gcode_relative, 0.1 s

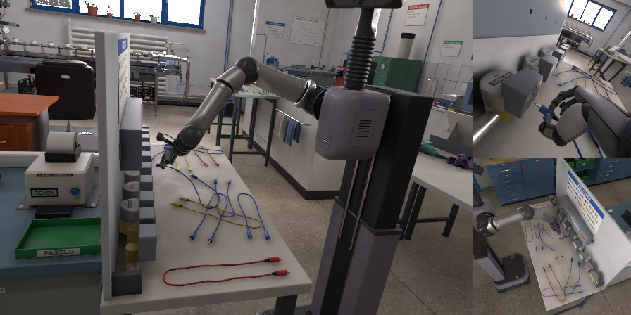R 606 -227 911, 45 -3 -89, -7 -100 0, 2, tips 16 28 90, 17 47 92, 5 39 52, -8 37 46. Base. Camera 675 892 1352, -28 -90 -32, -96 26 10

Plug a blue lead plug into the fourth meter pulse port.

G91 G1 X1.4 Y0.1 Z-0.5 A0.0 B0.0 C0.3 S0.0
